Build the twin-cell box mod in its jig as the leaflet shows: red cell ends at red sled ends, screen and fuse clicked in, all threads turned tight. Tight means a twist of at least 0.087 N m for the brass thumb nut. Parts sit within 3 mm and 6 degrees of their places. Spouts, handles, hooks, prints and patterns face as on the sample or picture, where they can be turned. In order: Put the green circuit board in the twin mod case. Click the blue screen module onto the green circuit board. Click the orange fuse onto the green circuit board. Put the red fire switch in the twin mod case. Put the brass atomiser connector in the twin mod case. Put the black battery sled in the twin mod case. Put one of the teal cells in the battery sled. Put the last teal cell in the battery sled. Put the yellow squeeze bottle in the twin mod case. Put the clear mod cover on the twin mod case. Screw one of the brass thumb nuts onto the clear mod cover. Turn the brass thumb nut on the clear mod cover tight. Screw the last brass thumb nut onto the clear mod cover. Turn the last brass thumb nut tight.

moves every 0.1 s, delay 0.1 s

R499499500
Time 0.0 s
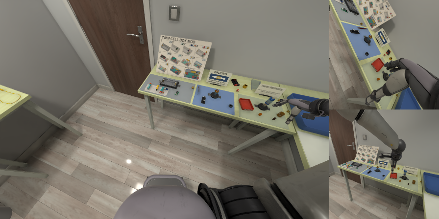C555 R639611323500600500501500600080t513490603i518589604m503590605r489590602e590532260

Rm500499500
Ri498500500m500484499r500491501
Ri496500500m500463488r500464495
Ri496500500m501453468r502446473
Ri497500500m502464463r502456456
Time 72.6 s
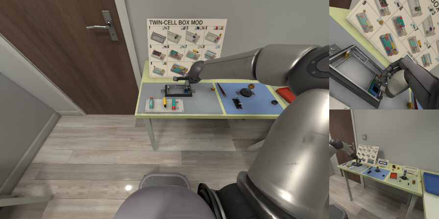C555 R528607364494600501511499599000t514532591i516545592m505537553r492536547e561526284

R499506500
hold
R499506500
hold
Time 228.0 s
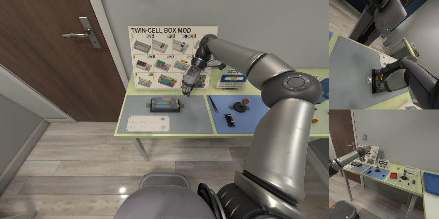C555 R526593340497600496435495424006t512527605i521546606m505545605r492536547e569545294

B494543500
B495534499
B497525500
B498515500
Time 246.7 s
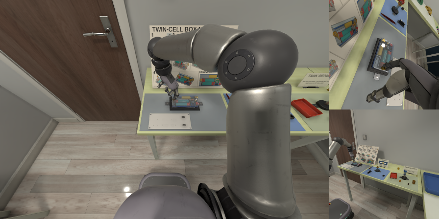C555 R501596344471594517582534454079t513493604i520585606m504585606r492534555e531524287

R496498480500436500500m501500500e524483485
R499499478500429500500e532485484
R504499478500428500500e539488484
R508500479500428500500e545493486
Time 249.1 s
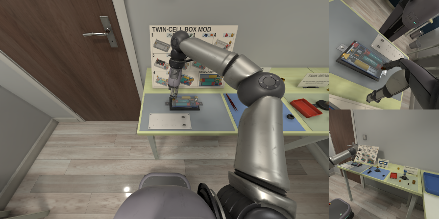C555 R512596349507594533480534408079t513493604i520585606m505585605r492534555e558550299

R484499498501451500500
R491499498501474500500
hold
hold
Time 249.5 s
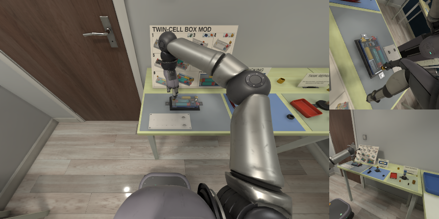C555 R507596349489594533531535411079t513493604i520585606m505585605r492534555e551550301

hold
R499503499
R501506500500504500500
R507506500500524500500
R514504501500547500500
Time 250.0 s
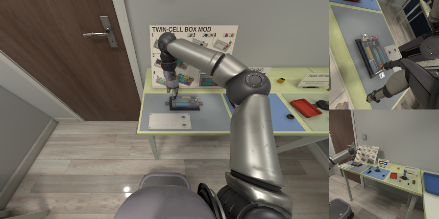C555 R507596349489594533530535411079t513493604i520585606m505585605r492534555e551550301

R519503499500565500500e525501494
R521503496500572500500m500502501e533501491
R520503492500573500500e539499486
R519503488500573500500m501503502e542494481
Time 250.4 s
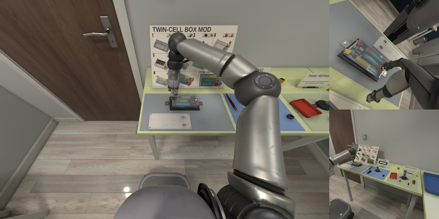C555 R513597349510594533472534410079t513493604i520585606m505584604r492534555e558550300

R516503484500573499500e541491477
R512504481500574499500e539488473
R507504479500574499500e534486472
R503505478500573499500e528482471
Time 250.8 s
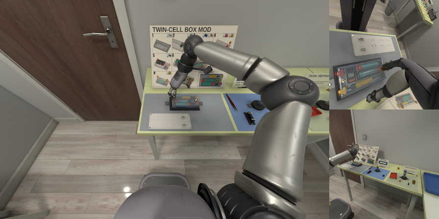C555 R519596344531594514414534463080t513493604i520585606m505586605r492534555e572547293

R498505477499573499500e519478473
R494505478499573499500e509474476
R489505480499573499500e498470480
R485505483499573499500e486466485
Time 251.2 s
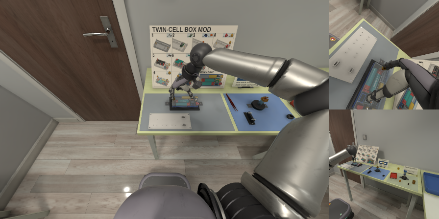C555 R518596336530594486415533542080t513493604i520585606m505588605r492534555e579540283

R482505487498573499500m501498501e473464490
R480505490498573500500e462463494
R478505495498573500500m501497500e453466498
R478505499498573500500e446470502
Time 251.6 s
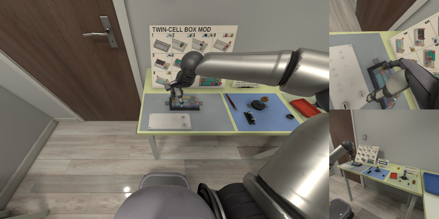C555 R512596331508595468476533591080t513493604i520585606m506588605r492534555e572528279

R479505505498574500500e442478506
R480504509498574500500m500496501e442486508
R483504513498574500500e444495511
R485504516499573500500m499497502e449502513
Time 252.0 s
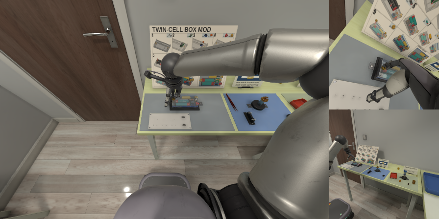C555 R504597332481594473553533578080t513493604i520585606m507586604r492534555e554519279

R489504518499573501500m498498502e455508515
R493503520500573501500e461513517
R498504520499573501500e469517517
R501503520500569501500e476518517
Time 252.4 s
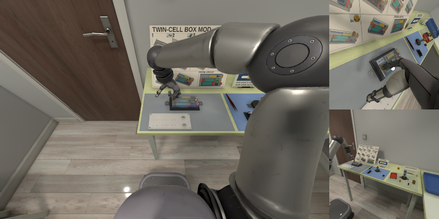C555 R501597339467594497594533511079t513493604i520585606m506584605r492534555e538520283

R502500514500549501500m498500501
R500497506500523501500m498501501
R496497495500485501500
R495497486500456501500m499500500e515487488
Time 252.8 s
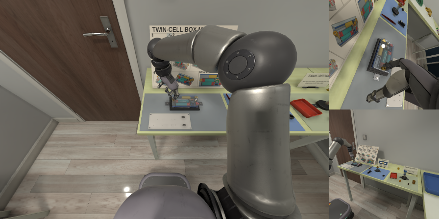C555 R501596345471594517582533454079t513493604i520585606m505585606r492534555e531525287

R496498480500436501500m500501499e525483484
R499498477500429501500m501501499e533485484
R504499478500428500500e539488485
R508499479500428500500e545493486
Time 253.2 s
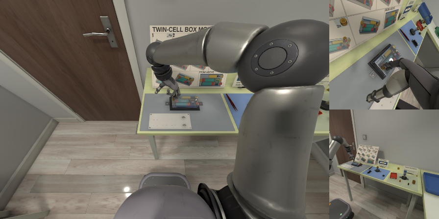C555 R500596339466594496594534510079t513493604i520585606m504585606r492534555e538520283

R512500482500428500500e550499489
R515500484499428500500e554507491
R518500488500428500500e556515494
R520500492500428500500e556523496
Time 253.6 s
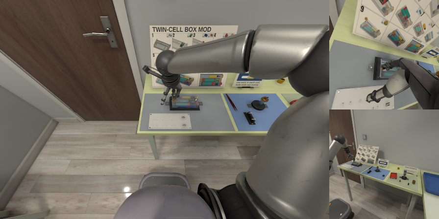C555 R504596332480594472554534577079t513493604i520585606m505586605r492534555e554519279

R521500498500428500500e553529500
R521500502500427500500e546535503
R520500507500427499500e536537507
R519500511500427499500e526537511
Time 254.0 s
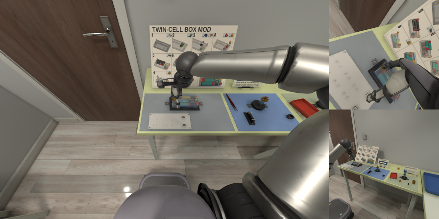C555 R512596330508594467477534591079t513493604i520585606m505586605r492534555e572528279

R516500515500428499500e514534516
R512499518500428500500e503530520
R507500520500427500500e492526524
R502499521500427500500e482522527
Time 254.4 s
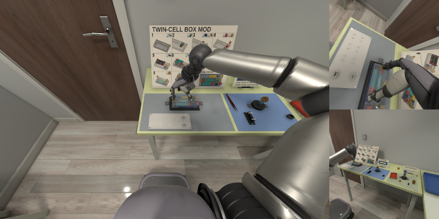C555 R519596335531594484416535542079t513493604i520585606m505586605r492534555e579540283

R497500522500427500500e473519529
R493500521500427500500e467516528
R489500519500427500500e462513527
R485499516500427500500e460510523
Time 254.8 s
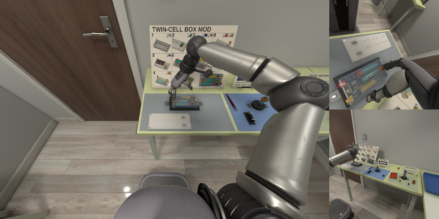C555 R519596343532594513413534464079t513493604i520585606m505586605r492534555e571547292

R481499512500427500500e459508520
R479499509500427500500e461506515
R477500504501427500500e467503511
R478499500501432500500e474500507
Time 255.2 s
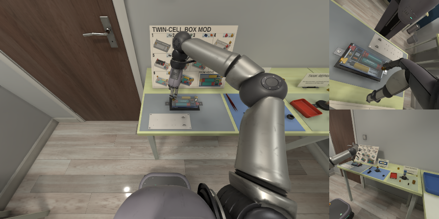C555 R513596349511594532471534410079t513493604i520585606m505586605r492534555e558550300

R484499498500452500500
R492499498500475500500
R497500499500492500500
hold
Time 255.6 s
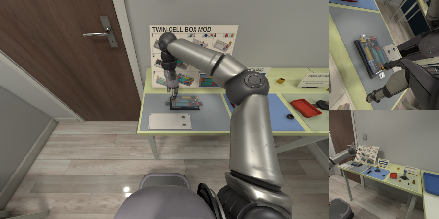C555 R507596349490594532529534411079t513493604i520585606m505586605r492534555e551550302

hold
R500502499
R501505500500504500500
R507505500500524500500
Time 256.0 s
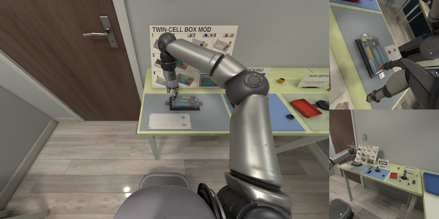C555 R507597349489594532531534411079t513493604i520585606m505586605r492534555e551550302

R514504501500547500500
R520504500501564500500e527502493
R521503497501571500500e534500490
R520503492501573500500e540498485
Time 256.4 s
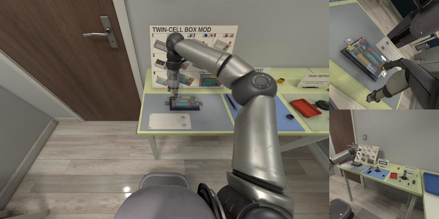C555 R512597349506594533482534408079t513493604i520585606m505585605r492534555e555550301

R519503488500574499500m501502501e542495481
R516504484500574499500
R512504481500573499500
R507504479500573499500
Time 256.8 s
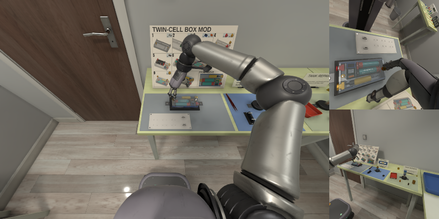C555 R518597345529594517418534454080t513493604i520585606m505586605r492534555e568549295

R503504477500573499500e529483471
R498504477499573499500
R494505478499573499500
R489505480499573499500e498471481
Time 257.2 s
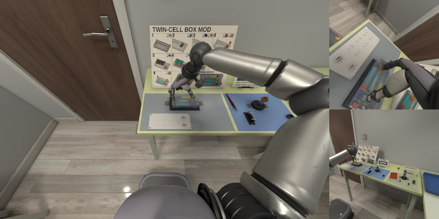C555 R519597336532594489411533532080t513493604i520585606m505587605r492534555e579543286

R485505483499573499500m501498502e487467485
R482505486499573499500e475465490
R480505490498573500500m501497502e463464495
R478505495498574500500e454466499
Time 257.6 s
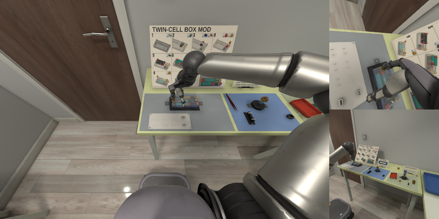C555 R513596331512595470466533588080t513493604i520585606m506588605r492534555e576532280

R478505499498574500500e447471503
R479505504498574499500m501496501e443478506
R480505508498573500500m500496501e443486509
R483505513498573500500e445494512
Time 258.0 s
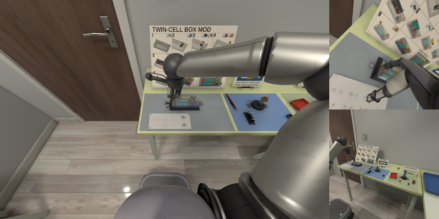C555 R505597331484594471545533583080t513493604i520585606m507587605r492534555e560521279

R485504516499573501500e449502513
R489504519499573501500m499497501e455508515
R493504520499573501500e461513516
R498504521499573502500m499499501e469516518
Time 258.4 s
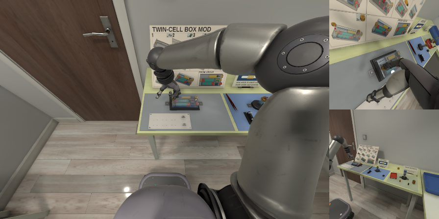C555 R501597338468594493592533521079t513493604i520585606m506585605r492534555e542520283

R501503520500569501500m499499501e477518517
R502500514500549501500e486513511
R500497506500523501500m499500501e495506504
R497497495500485501500e505495495
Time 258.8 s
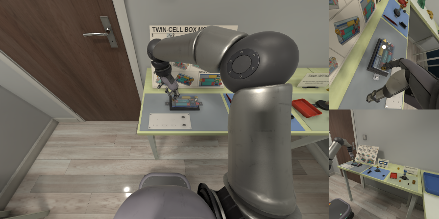C555 R501597345471594516583533455079t513493604i520585606m505585606r492534555e533525288

R494497486500456501500e515487489
R496498480500436501500m500501500e524483485
R499498477500429501500m500501499e531484484
R504499478500428500500e538488484
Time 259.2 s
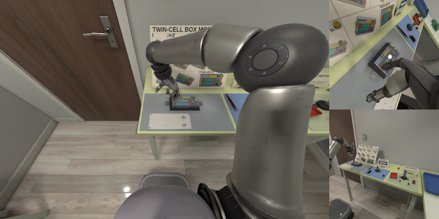C555 R500596340466594500594534499079t513493604i520585606m505585606r492534555e536522285

R508499479500428500500e544493486
R512500482500428500500e550500489
R515500484500428500500e554507491
R518500488500428500500e556516494
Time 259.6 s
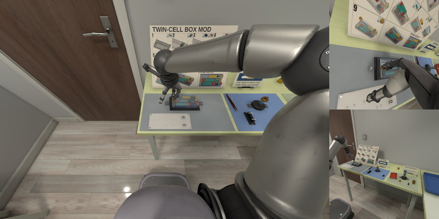C555 R503596332478594474562534571079t513493604i520585606m505585605r492534555e550519280

R520500492500428500500e555523496
R522500498500428500500e552530499
R522500502500427500500e545534502
R520500507500427500500e536537506
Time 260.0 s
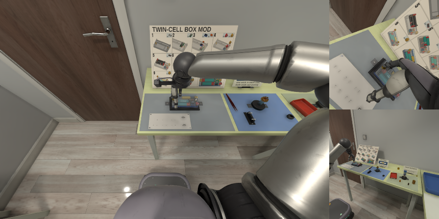C555 R511596330504594466487534593079t513493604i520585606m505585605r492534555e569526279

R518500511500427499500e525536511
R515500515500428499500e513534516
R512499518500428500500e502530520
R507499520500427500500e491526524
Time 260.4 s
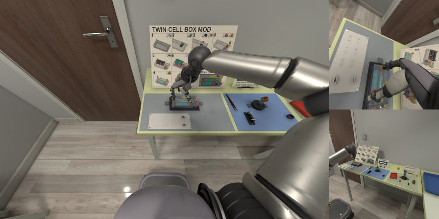C555 R518596334529594481421535551079t513493604i520585606m505585605r492534555e579538282

R503499522500427500500e482523527
R497500521500427500500
R493500521500427500500
R488500518500427500500
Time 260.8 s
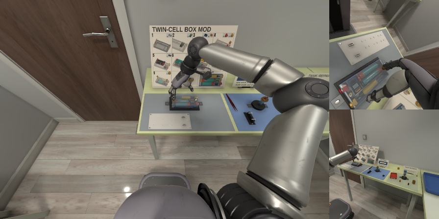C555 R520596342533594509410534473079t513493604i520585606m505585605r492534555e574546290

R485499516501427500500
R481499512501427500500e460509520
R479499509501427500500
R477500504500427500500
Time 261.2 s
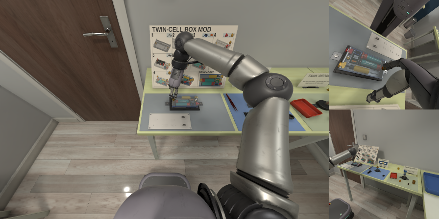C555 R514596349514594531462534414079t513493604i520585606m505585605r492534555e561549298

R478499501500432500500
R484499498500451500500
hold
R498500499500492500500
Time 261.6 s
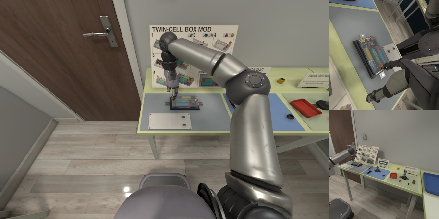C555 R507596349490594533528534410079t513493604i520585606m505585605r492534555e551550301

hold
hold
R499503499
R500505499500504500500
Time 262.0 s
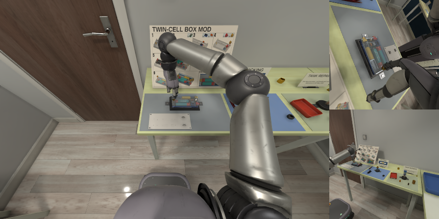C555 R507596349489594532531534411079t513493604i520585606m505585605r492534555e551550301

R507505500500524500500e509506500
R514504501500547500500m500501500e518506497
R519504499501565500500e528504494
R521503496501571500500e534500490
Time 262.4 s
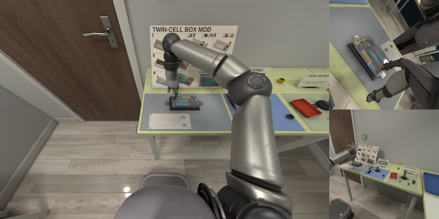C555 R510597350499594534501534406079t513493604i520585606m505584605r492534555e553551302

R520503491501573500500m501503501e539496486
R518503488500573500500e542495481
R515504484500574499500m501503501
R512504481500574499500m501503501
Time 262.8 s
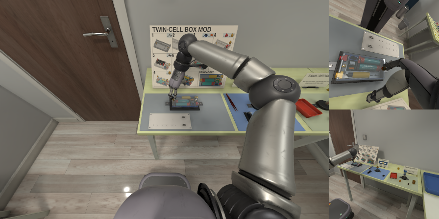C555 R517597346525594523430534437079t513493604i520585606m505585605r492534555e565550297

R507504478500574499500m501503501
R503504477500573499500e529483471
R498505477499573499500e520481474
R493505478499573500500e510477477
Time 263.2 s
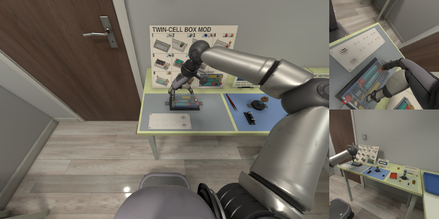C555 R519597339534594497407534513080t513493604i520585606m505586605r492534555e577545288

R488505480499573500500e499471481
R485505483498573500500e487468486
R481505487498573499500m501501501e475465492
R479505490498573499500e464464496
